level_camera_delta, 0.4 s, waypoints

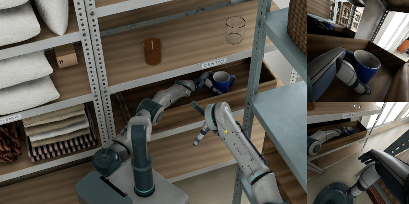R 119 1284 1074, -42 91 1, 61 27 75, 93, tips 15 -10 122, 21 103 119, 4 105 123, -13 105 119, -28 102 98. L 242 1601 1654, 87 50 -3, -7 6 -100, 93, tips 15 10 122, 22 -103 119, 4 -105 123, -12 -105 119, -29 -101 98. Camera 2187, -3 72 69, 100 5 0

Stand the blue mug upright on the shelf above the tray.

R500500500t500500500 L500500500500500500475t500488500i500517504m500519500r500520500l501513506
